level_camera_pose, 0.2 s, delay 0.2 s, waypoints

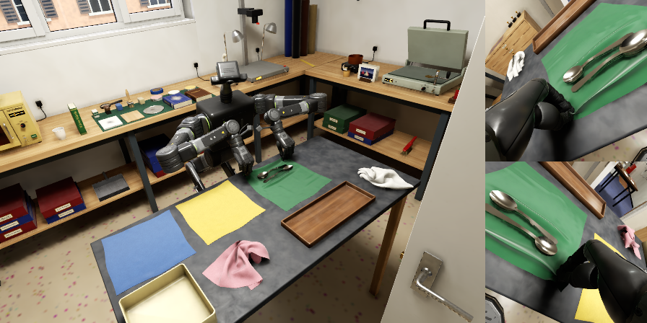R -38 782 1123, -5 100 7, 59 9 -80, 0, tips 16 42 126, 25 47 125, 7 51 127, -10 43 56, -22 42 51. L 152 808 1263, 0 100 0, -59 0 81, 0, tips 14 -41 125, 22 -51 126, 4 -49 126, -13 -47 122, -28 -48 110. Base. Camera 823, -4 54 84, 100 8 0
R490696531495600507559509420000t500500500i500500500m500500500r500500500l500500500 L538702566500600500441500581000t500500500i500500500m500500500r500500500l500500500 B500500500

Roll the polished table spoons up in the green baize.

R490696531495600507559509420001t504540480i493483492m497481488 L538702566500600501441499581001t506463481i497523489m501511494 B500500499
